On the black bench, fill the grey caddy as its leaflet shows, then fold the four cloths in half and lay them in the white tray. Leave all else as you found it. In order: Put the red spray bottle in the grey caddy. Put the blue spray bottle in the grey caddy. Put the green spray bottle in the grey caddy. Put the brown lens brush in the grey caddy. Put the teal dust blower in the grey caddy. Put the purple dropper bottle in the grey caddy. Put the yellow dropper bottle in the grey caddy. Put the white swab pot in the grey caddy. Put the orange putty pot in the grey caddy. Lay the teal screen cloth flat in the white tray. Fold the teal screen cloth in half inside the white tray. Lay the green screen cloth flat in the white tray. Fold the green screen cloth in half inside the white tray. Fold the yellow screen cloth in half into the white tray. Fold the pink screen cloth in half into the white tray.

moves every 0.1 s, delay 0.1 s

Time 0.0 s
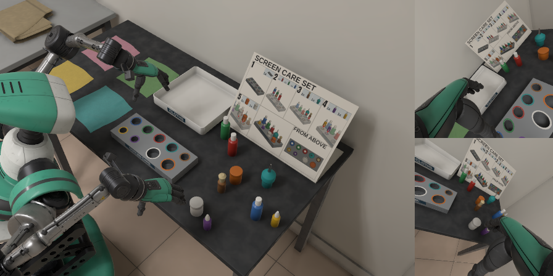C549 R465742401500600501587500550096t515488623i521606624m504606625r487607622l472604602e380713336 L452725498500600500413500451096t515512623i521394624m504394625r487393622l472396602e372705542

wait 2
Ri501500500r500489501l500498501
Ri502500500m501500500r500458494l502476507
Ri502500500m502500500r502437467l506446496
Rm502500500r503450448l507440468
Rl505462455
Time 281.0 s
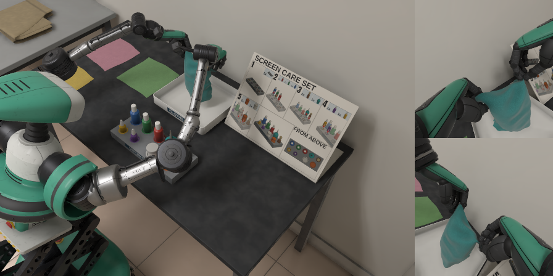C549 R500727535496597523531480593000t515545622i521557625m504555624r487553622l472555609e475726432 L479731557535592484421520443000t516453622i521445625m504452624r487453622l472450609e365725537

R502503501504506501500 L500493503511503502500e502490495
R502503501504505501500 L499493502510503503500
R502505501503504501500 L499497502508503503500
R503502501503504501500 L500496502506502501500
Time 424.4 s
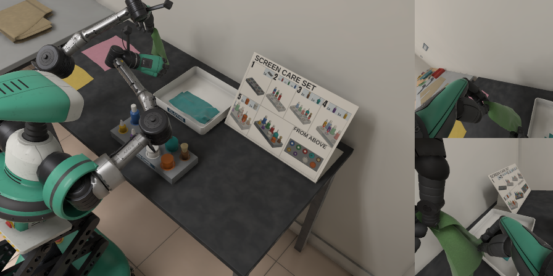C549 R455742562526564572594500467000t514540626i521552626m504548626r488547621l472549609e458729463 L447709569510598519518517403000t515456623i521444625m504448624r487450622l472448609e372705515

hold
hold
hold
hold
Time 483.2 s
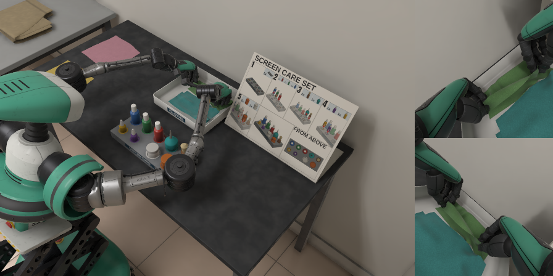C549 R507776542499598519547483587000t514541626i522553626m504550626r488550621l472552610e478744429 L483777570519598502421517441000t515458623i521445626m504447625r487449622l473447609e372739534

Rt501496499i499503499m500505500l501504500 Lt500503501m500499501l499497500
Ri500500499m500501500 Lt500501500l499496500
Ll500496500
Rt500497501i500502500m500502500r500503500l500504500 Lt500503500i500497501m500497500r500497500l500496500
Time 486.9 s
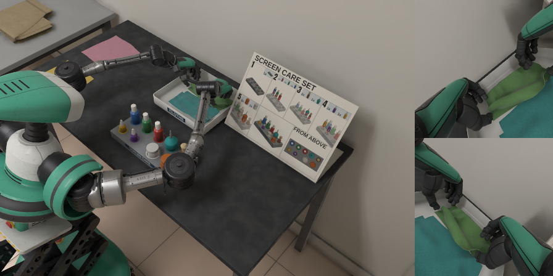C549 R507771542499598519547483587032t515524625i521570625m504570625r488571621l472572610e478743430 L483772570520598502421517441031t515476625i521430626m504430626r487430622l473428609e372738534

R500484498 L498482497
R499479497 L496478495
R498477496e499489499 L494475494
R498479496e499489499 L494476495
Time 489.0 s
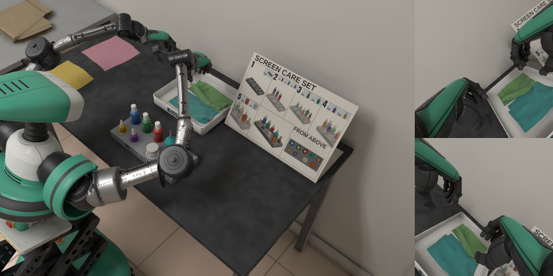C549 R484733534499598518545484588034t515522625i521571625m504571625r488572621l472574610e476727427 L458733559520598501421517441034t515477625i521429626m504429626r487428622l473426609e348718545

R450497502498500501500e495491510 L449496502
R449498503498499502500e494491514 L449498503498500503500
R449498503498499502500t500499500i500501500m500501500r500501500l500501500e493491515 L448498502498501503500i500499500m500499500r500499500l500499500
R449497503498500501500e491488516 L448497502498501503500
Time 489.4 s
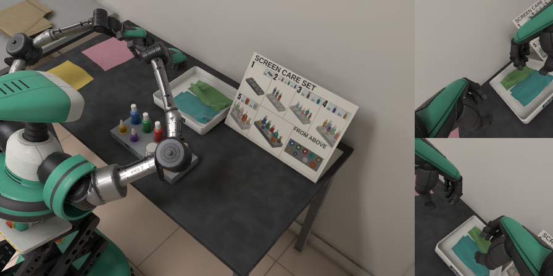C549 R462731535497599516545487588034t515522625i521571625m504571625r488572621l472574610e474723431 L437731560517599499420513441034t515478625i521429626m504428626r487428622l473426609e329719550

R449498503498500501500e490488517 L448498503
R449498503498499501500 L448499503498500502500
R449499503498499501500 L448500503498501503500
R450502503498500502500 L449502502498501503500
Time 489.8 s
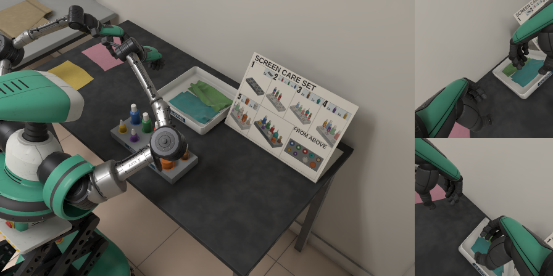C549 R440730536495599513545490589035t515522625i521572625m504572625r488573621l472574610e470718438 L415730561515599498420511442035t515478625i522428626m504428626r487427622l473425609e310722551

R452504503498500502500 L451504503498501502500
R454506503e485491519 L453507503498501502500
R455508503499500501500e483490519 L455509503
R456511502499500501500e483492519 L456511502499500502500
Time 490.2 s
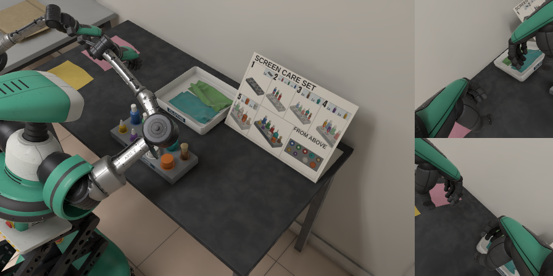C549 R420732537494599510545494589035t515522625i521572625m504572625r488573621l472574610e464715447 L394732562512599495419507442035t515478625i522428626m504428626r487427622l473425609e294728548

R457512503499500501500e482494520 L456512502499500502500
R457512503 L456513502498501502500
R457514503499500501500 L457514503
R457514503 L457513503
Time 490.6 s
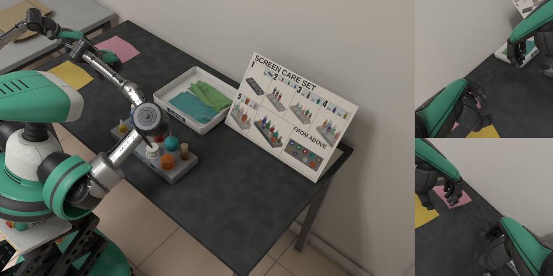C549 R401737538492599509545495589035t515522625i521572625m504572625r488573621l472574610e456712456 L375738562510599494418505443035t515478625i522428626m504428626r487427622l473425609e278735541

R457514503499500501500 L457513502499500502500
R457513503499500501500e474496519 L457514502
R457513503499500501500e472496518 L457514502498501502500
R457513503e470492514 L456514502
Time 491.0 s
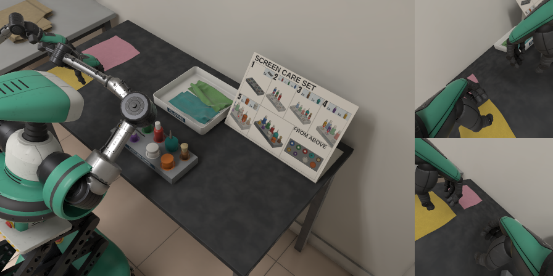C549 R382743539491599507545498589035t515522625i521572625m504572625r488573621l472574610e446711465 L357743564509599492418503443035t515478625i522428626m504428626r487427622l473425609e265742530

R458513502499499501500e468484507 L458513502
R466510502e471480501 L466510502499500501500
R475507501500500501500e478484499 L476507501e492509486
R487504500e488492499 L487504500
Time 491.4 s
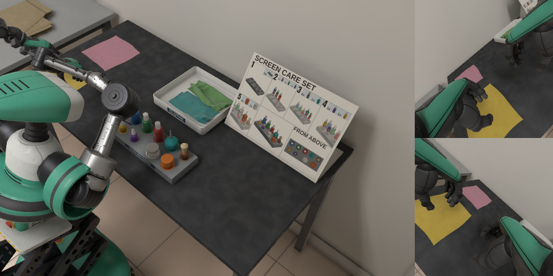C549 R365749540490599505544500590035t515522625i521572625m504572625r488573621l472574610e432705469 L340749565508599490418501443035t515478625i522428626m504428626r487427622l473425609e256748519

Re497498499
hold
R501498500
hold
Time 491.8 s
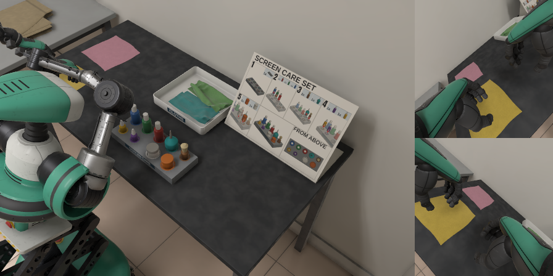C549 R362750540490599505545500589035t515522625i521572625m504572625r488573621l472574610e429703469 L336750565507599490418500443035t515478625i522428626m504428626r487427622l473425609e256750517

hold
B500504500
B502515500
L499500501 B503529500
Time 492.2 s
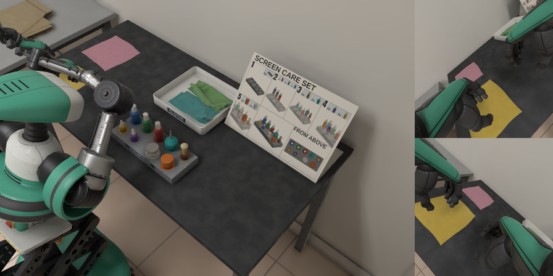C549 R362749540489599505545500590035t515522625i521572625m504572625r488573621l472574610e429703469 L336750565507599490418500443035t515478625i522428626m504428626r487427622l473425609e255750517

B504540500
B505545499
R499500500500500500500 B505544499
B504535500
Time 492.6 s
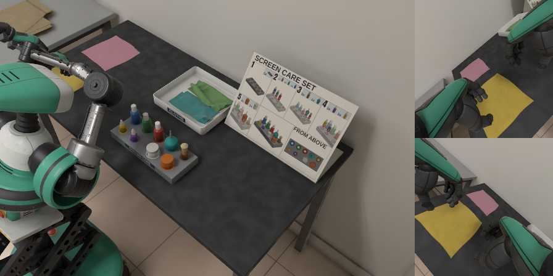C549 R352750549490599505545500590035t515522625i521572625m504572625r488573621l472574610e418703480 L327750574507599490418500443035t515478625i522428626m504428626r487427622l473425609e245750528

B503522500
hold
hold
hold
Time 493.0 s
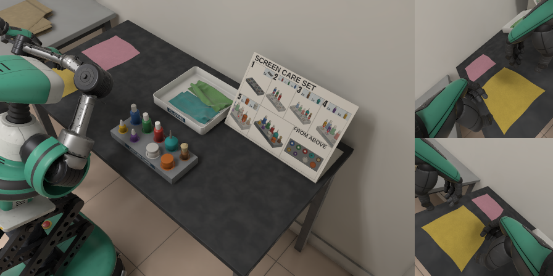C549 R343750559490599505545500589035t515522625i521572625m504572625r488573621l472574610e411703487 L318750584508599490417500443035t515478625i522428626m504428626r487427622l473425609e237750536

hold
hold
hold
hold
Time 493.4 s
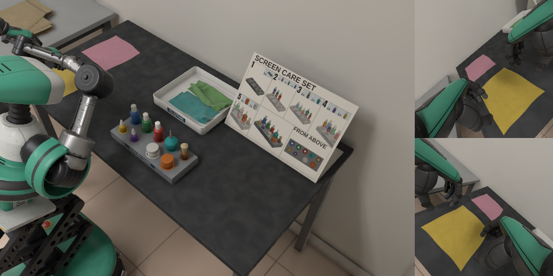C549 R344750559489599505545500589035t515522625i521572625m504572625r488573621l472574610e411703487 L318750583507599490418500443035t515478625i522428626m504428626r487427622l473425609e237750536

R499505498 L499505498
R498513497 L496513498
R496521495501501499500 L494521497501499499500
R495526493 L492526497501498499500
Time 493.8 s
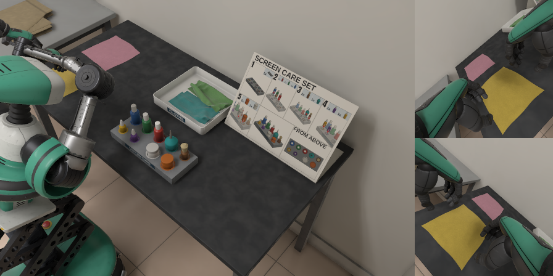C549 R343751558489599505545500589035t515522625i521572625m504572625r488573621l472574610e411704487 L318752583507599490417500444035t515478625i522428626m504428626r487427622l473425609e236751534

R495529492501501499500 L492528496501498499500
R495529493502501499500e496503504 L492528495
R495528494 L492528496501499500500e493511477
R495527494501501499500e498511508 L493526496502498500500e496511479
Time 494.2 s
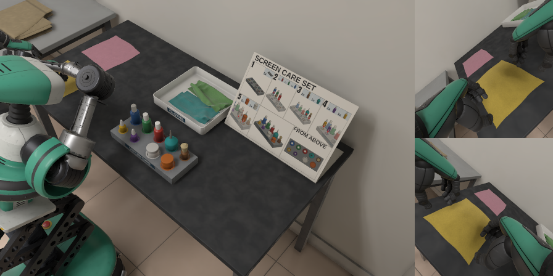C549 R341764555491599508546497589035t515522625i521572625m504572625r488573621l472574610e410706489 L314764581509599492419502442035t515478625i522428626m504428626r487427622l473425609e233754523

R498522496e501515509 L496521498
R499515498e502513507 L498515499
R500512499 L499512499
R500512500 L500511500
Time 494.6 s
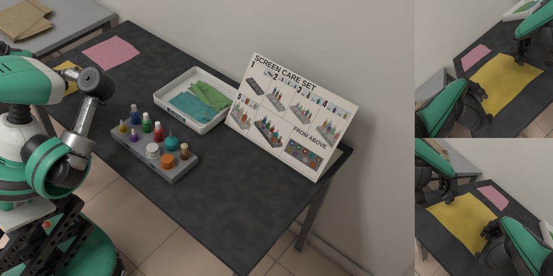C549 R340773553492599508547496588036t515522625i521572625m504572625r488573621l472574610e410710492 L312774580509599493420503440035t515478625i522428626m504428626r487427622l473425609e231758517

R500509500 L500509500
R500507500e503509504 L500507500
hold
hold
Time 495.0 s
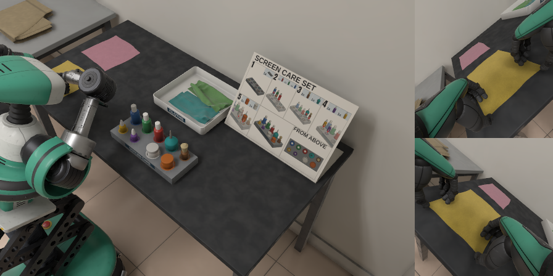C549 R340777553492599508547496588036t515522625i521572625m504572625r488573621l472574610e410713494 L312777580509599493420503440035t515478625i522428626m504428626r487427622l473425609e231758515

hold
R500500500 L500501500
R500501500
R500502500e501505502 L500502500
R500503499e504509503 L500502500
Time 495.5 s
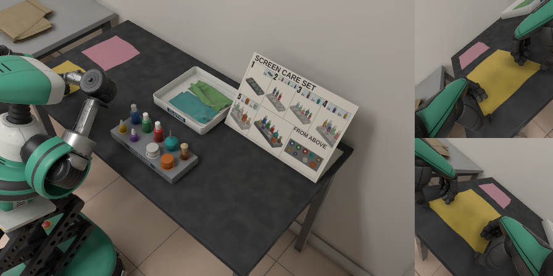C549 R340778553492599508547496588036t515522625i521572625m504572625r488573621l472574610e410714494 L312778580509599493420503440035t515478625i522428626m504428626r487427622l473425609e231758515

Re502510504 L500502500
R500502500 L500503500
hold
hold
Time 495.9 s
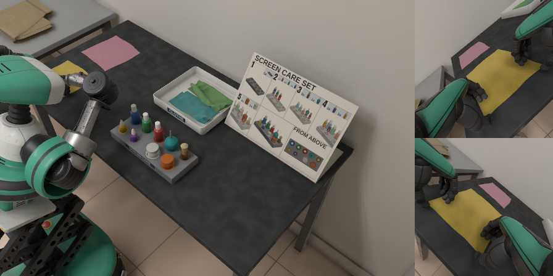C549 R340779553492599508547497588035t515522624i521572625m504572625r488573621l472574610e411717495 L312779580509599494420504440035t515478625i522428626m504428626r487427622l473425609e231758514

R501502501t499500500i500499500m500499500r500499500l500499500 Lt501499500i499501500m501502500r500501500l500501500
R501502502t500502500i500497500m500497500r500497500l500498500 L501502501t501498500i499503500m500504500r500503500l500502500
Rt500504500i500498500m500499500 L502503501t501495499i500504499m500502499r500507500l500507500
R501502502t500506499i500498499r500497500l500497500 L502503501t501494499i500504499r500507500
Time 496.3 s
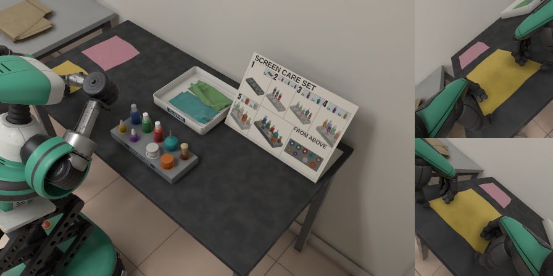C549 R340779553491599508547497588034t515522625i521570625m504570625r488571621l472573610e412717495 L313779580509599494420503440034t515479625i521430626m504429626r487429622l473427609e231758515

R502503503i500498500m500499500 L502503501l500505500
R502503504r500497500l500497500 L502502502
R502502504i500499500r500496500l501496500 L503502503t501493499
R502502503t501506500 Lm500501500
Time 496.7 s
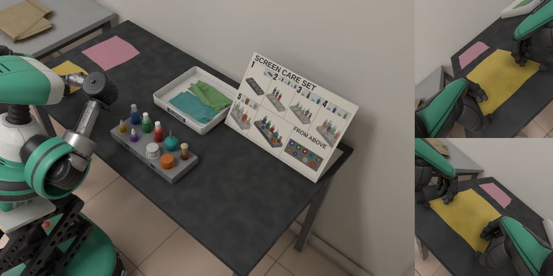C549 R340779554491599508547497588031t515523624i521568625m504569625r488568621l472570610e412718495 L313779581509599493420503440031t515477624i521433625m504430625r487435622l473433609e231757515

R502502503 L503502502
Rr500499500l500499500
Rt500506499i500499500m500499500r500498500l500498500
R502503502i500498500m500498500
hold
Rr500499500
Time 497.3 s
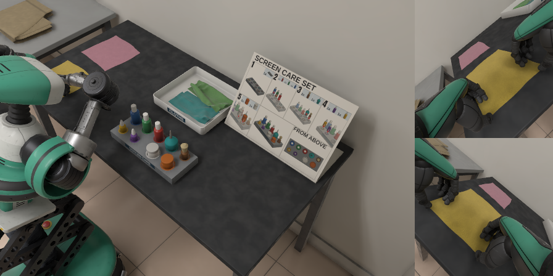C549 R341779554491599508547497588027t515526625i521567625m504568625r488563621l473566610e412718495 L314779581509599493420503440029t515476624i521433625m504431625r487435622l473433609e231757516

Rt500506499i500499500l500499500
R502502502m500499500 L502502502
R502502503
R502502503i500499500r500499500l500499500 L502502502
R501502503m500499500 L502502502
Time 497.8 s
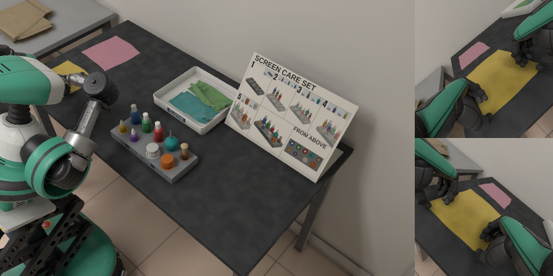C549 R341779555492599508547497588022t515529624i521565625m504566625r488563621l473565610e412718495 L314779581509599493420503440029t515476624i521433625m504431625r487435622l473433609e231757517

R502502503r500499500 L502502502
Rt501504500i500499500r500499500l500499500 L502502502
L502502502
R501502502r500499500
